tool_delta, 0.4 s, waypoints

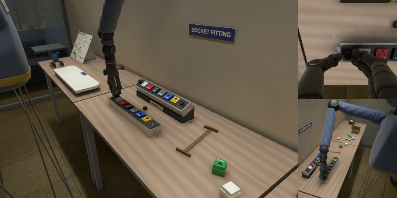R -233 534 1232, 1 100 0, 52 0 -86, 25, tips 0 -24 177, 15 23 178, -15 24 178. Base. Camera 1396, -2 43 90, 100 4 0

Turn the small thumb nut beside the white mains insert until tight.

R499500500500500405501t500500500i500501500m500499500 B500500500
